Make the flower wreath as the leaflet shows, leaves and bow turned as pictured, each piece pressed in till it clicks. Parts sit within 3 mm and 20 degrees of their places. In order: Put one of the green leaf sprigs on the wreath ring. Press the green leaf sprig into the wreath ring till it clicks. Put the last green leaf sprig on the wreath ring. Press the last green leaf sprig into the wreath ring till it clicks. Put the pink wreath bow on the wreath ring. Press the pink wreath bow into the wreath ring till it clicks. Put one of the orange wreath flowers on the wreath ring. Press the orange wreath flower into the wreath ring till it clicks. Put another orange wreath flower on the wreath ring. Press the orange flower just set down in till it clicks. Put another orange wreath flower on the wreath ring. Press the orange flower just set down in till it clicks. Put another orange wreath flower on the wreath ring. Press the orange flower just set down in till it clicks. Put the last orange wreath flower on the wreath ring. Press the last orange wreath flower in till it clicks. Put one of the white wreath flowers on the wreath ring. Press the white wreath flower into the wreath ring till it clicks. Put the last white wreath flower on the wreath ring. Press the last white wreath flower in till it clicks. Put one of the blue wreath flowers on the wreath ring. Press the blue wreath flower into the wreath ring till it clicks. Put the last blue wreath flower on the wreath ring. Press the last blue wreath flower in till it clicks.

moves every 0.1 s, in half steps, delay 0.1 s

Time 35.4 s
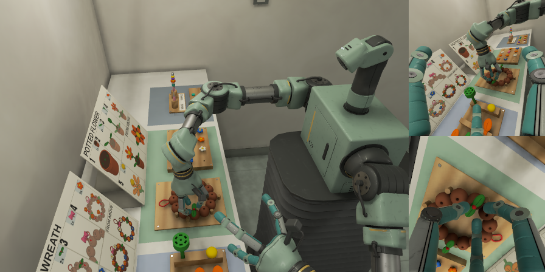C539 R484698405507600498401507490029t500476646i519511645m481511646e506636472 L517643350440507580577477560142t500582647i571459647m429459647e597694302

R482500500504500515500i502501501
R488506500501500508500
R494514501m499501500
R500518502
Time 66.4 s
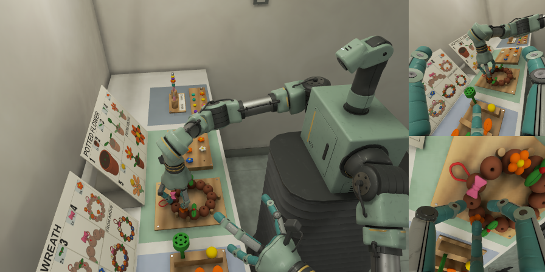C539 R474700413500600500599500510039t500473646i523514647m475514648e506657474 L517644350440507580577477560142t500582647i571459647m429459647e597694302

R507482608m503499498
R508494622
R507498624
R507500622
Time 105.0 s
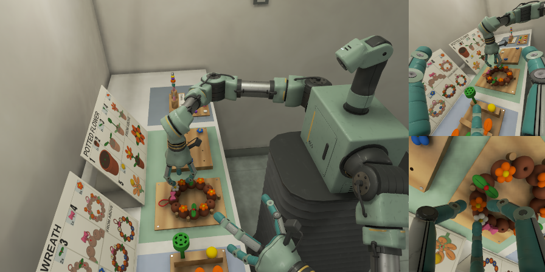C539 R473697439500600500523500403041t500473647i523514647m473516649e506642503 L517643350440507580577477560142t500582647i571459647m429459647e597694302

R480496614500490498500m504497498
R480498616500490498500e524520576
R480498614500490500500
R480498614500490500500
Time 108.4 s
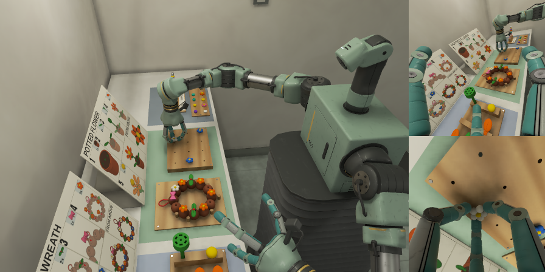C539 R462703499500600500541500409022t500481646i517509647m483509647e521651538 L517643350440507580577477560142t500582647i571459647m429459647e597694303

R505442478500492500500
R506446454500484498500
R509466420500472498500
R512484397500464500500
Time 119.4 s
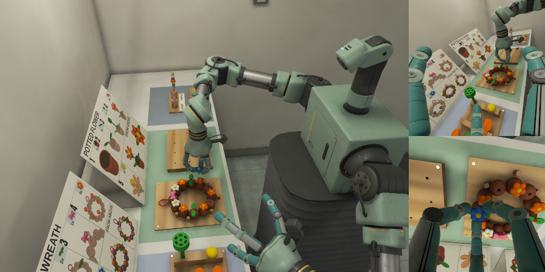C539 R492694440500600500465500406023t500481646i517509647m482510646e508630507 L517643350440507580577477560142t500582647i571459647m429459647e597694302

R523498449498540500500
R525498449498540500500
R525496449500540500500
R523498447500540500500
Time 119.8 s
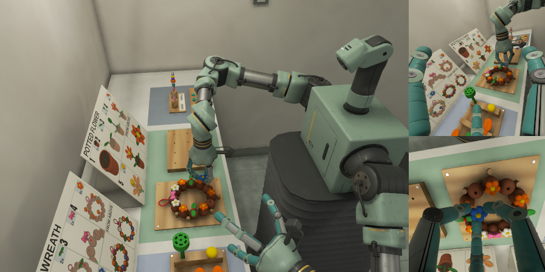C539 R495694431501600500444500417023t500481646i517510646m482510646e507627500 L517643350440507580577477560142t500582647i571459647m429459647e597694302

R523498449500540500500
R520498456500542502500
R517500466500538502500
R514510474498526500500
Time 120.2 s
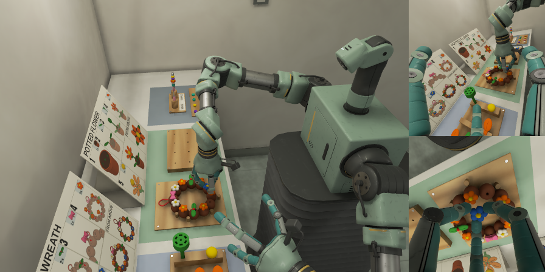C539 R499694421500600500424500435023t500481646i517510646m482510646e507623490 L517643350440507580577477560142t500582647i571459647m429459647e597694302

R511518477
R508518487e495524481
Re497514492
hold
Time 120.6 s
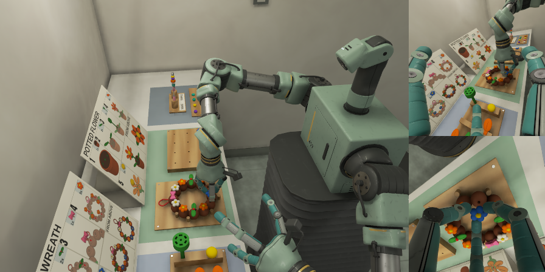C539 R501697416501600500417500444023t500481646i517510646m482510646e506624485 L517643350440507580577477560142t500582647i571459647m429459647e597694302

hold
hold
R499506504
R499514504
R499518504
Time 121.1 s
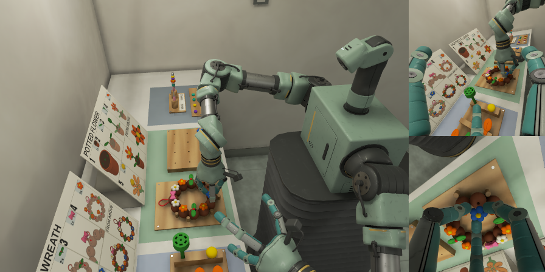C539 R501698416500600499417500444023t500481646i517510646m482510646e506625485 L517643350440507580577477560142t500582647i571459647m429459647e597694302

R500514502
R502510502
R502508500
R502508502
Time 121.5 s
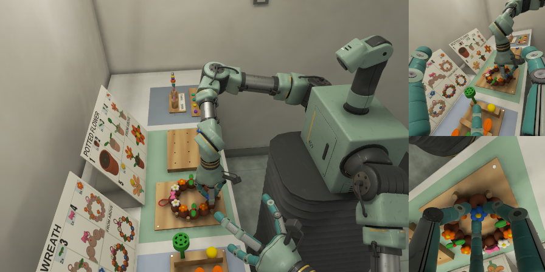C539 R501701416500600499417500444023t500481646i517510646m482510646e506627485 L517643350440507580577477560142t500582647i571459647m429459647e597694302

R502508502
R502506502
hold
hold
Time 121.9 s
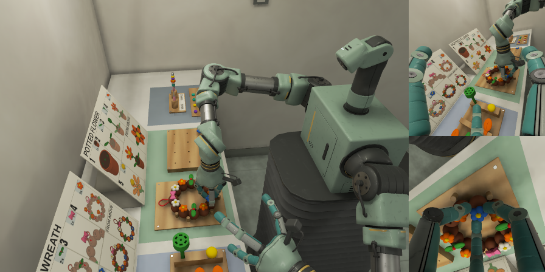C539 R501703416501600499417500444023t500481646i517510646m482510646e505628485 L517643350440507580577477560142t500582647i571459647m429459647e597694302

hold
R502496502t500502500i497499499m504499499
R502494502t500499500i499500500m501500500
R502486502t500498500i501501500m499501500
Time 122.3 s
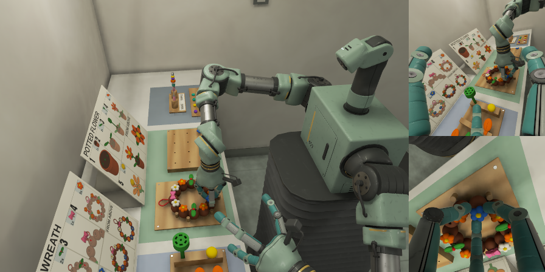C539 R501702416500600499417500444023t500481646i517510647m482510647e505628485 L517643350440507580577477560142t500582647i571459647m429459647e597694302

R502478502t500497500i502501500m498501500
R501476504502500500500t500496500i503502500m497502500
R501478508t500495500i505503500m495503500
R499484522t500496500m496502500
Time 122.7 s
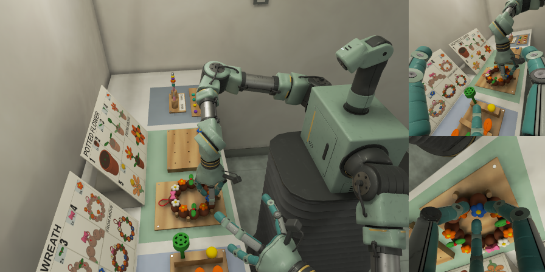C539 R501699417500600500417500444032t500476646i521512647m479512647e506625485 L517643350440507580577477560142t500582647i571459647m429459647e597694302

R497490534t500497500m498502500
R495500534
R497508524
R500516512
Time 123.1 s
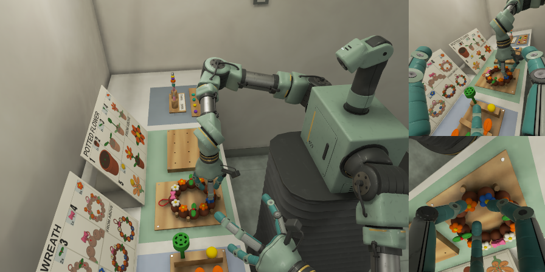C539 R500698422500600500417500444038t500473646i523513647m477513647e506624490 L517643350440507580577477560142t500582647i571459647m429459647e597694302

R501518504e496524501
R502522502500500502500
R501526504
R501524504i503502502
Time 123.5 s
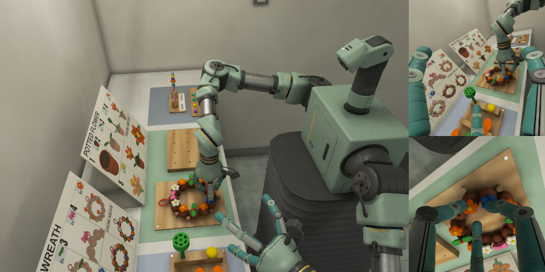C539 R500701422500600499417499444035t500473646i520511644m477514647e506627491 L518643350440507580577477560142t500582647i571459647m429459647e597694302

R501516504i506504504
R501502504i508505505
R501488508i510506506
R500472528i510506506
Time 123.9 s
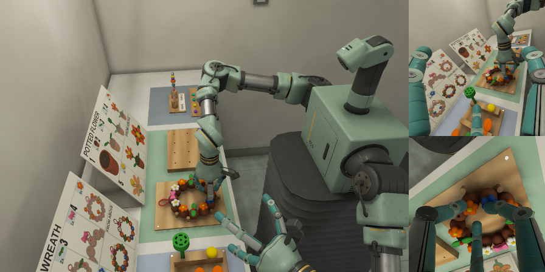C539 R500701422500600499417499444034t500473646i519511644m477514647e506628491 L517643350440507580577477560142t500582647i571459647m429459647e596694302

R497462552i509505504
R495468584500496500500i501501500
R491482608i497498498
R489494622500494500500i496498498
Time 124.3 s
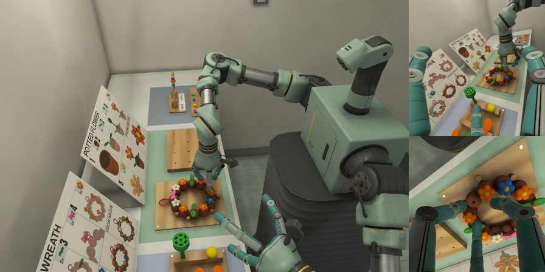C539 R498696436500600500418499442040t500473646i527515648m477514647e508624505 L517643350440507580577477560142t500582647i571459647m429459647e597694302

R489498624502494500500e529518611
R489498624502494500500i498499499
R489498624
R489500624500496500500
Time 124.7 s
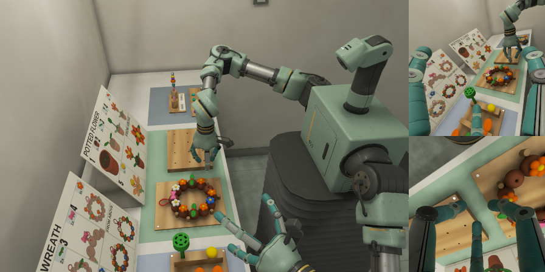C539 R496696456499600500420499440038t500473646i524514647m477514647e513626521 L517643350440507580577477560142t500582647i571459647m429459647e597694303

R491500624500494500500
R491500624
R489498624502494498500
R489498622
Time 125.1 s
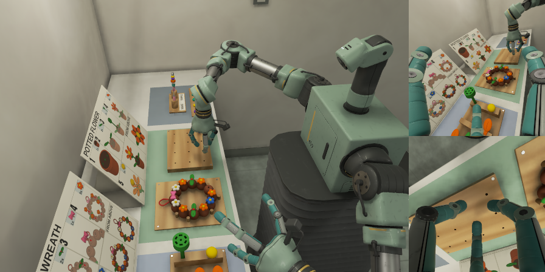C539 R494696479499600499422499437038t500473646i524514647m477514647e524629540 L517643350440507580577477560142t500582647i571459647m429459647e597694303

R489498622502494500500
R489498622
R489500622500494500500
R491512610
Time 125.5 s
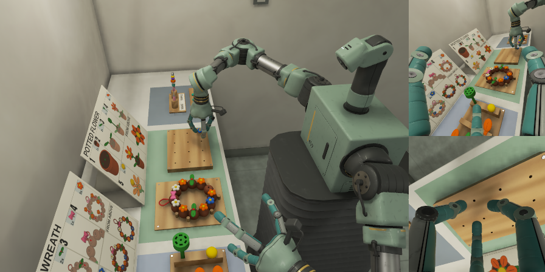C539 R492696505500600500425500434038t500473646i524514647m477514647e539634557 L517643350440507580577477560142t500582647i571459647m429459647e597694303

R493526592500496500500
R496540556
R498546526
R499542504
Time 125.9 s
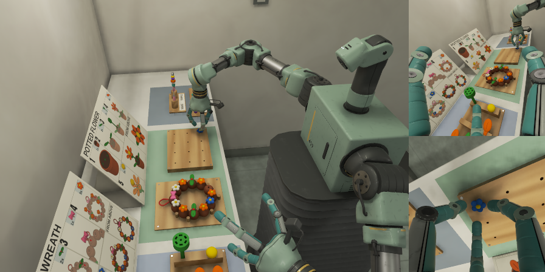C539 R491702518500600499426500433038t500473646i524514647m477514647e545637562 L517643350440507580577477560142t500582647i571459647m429459647e597694303

R502530498
R502516498
hold
hold
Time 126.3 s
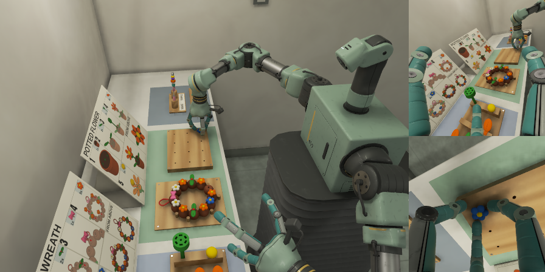C539 R491708518500600500426500433038t500473646i524514647m477514647e545640562 L517643350440507580577477560142t500582647i571459647m429459647e597694303

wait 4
R500496498
hold
hold
R502498500
hold
hold
R502500500t500504500i496497500m505497500
R504504499
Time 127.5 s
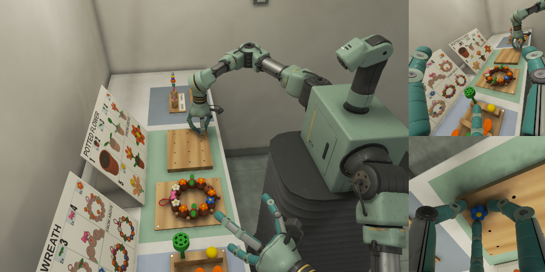C539 R490708517500600500426500433038t500473646i523514646m477514647e545640562 L517643350440507580577477560142t500582647i571459647m429459647e597694303

Rt500504500i496498500m505497500
Rt500504501i496498500m505497500
Rt500504500i496498500m505497500
Rt500505500i496497500m502499500
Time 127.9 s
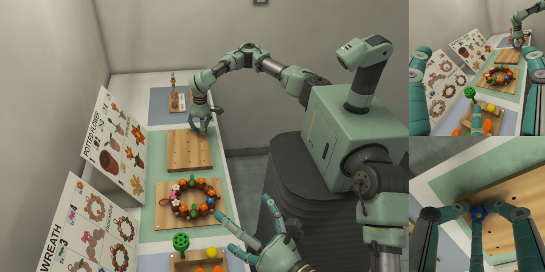C539 R491708517500600500426500433027t500478646i519511647m481511647e545640562 L517643350440507580577477560142t500582647i571459647m429459647e597694303

Rt500505500i500500499m501500500
Rt500501500i497499499m503499499
R502494502t500503498i493496497m508496497
R502486500t500504497i492496497m509495496
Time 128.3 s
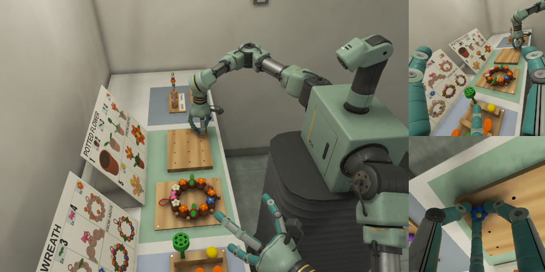C539 R491708517500600500426500433024t500482647i519510647m482510647e545640562 L517643350440507580577477560142t500582647i571459647m429459647e597694303

R502476500
R502468500
R502458500
R503446496500498500500
